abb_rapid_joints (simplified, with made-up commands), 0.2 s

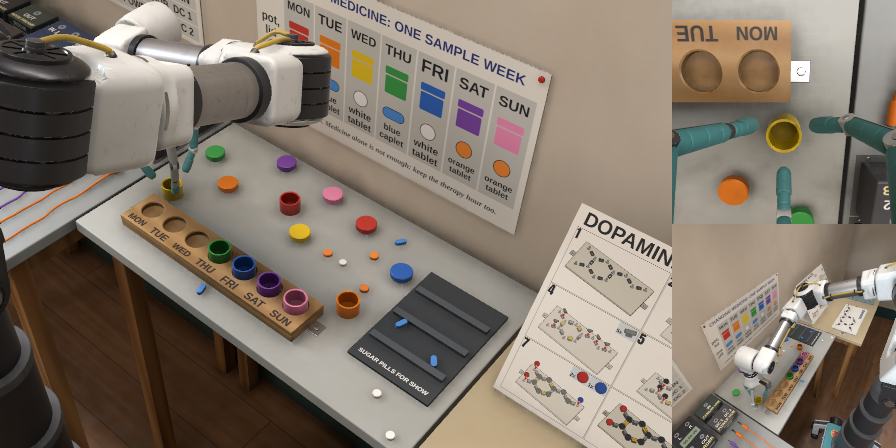R joints 68 10 -101 91 67 -77 36, 498 98 843, 0 0 -100, 64 77 0, 56, tips 0 -34 200, 30 18 199, -29 17 199. Torso joints 490. Base. Camera -352 -718 1805, 64 36 -68, 51 -86 2
MoveAbsJ [68.0,9.9,-100.7,91.2,67.0,-76.8,35.7], v10, fine, tool0;
g_MoveTo 55.9;
Set_thumb [0.0,-34.5,199.7];
Set_index [29.8,17.6,199.0];
Set_middle [-29.4,16.8,199.2];
Set_torso [489.6];
Set_base [0.0,0.0,0.0];

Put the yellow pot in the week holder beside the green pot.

MoveAbsJ [66.6,9.5,-101.5,89.4,66.0,-75.5,35.1], v50, fine, tool0;
g_MoveTo 39.4;
Set_thumb [0.0,-22.5,199.7];
Set_index [20.8,12.6,200.0];
Set_middle [-20.4,11.8,200.2];
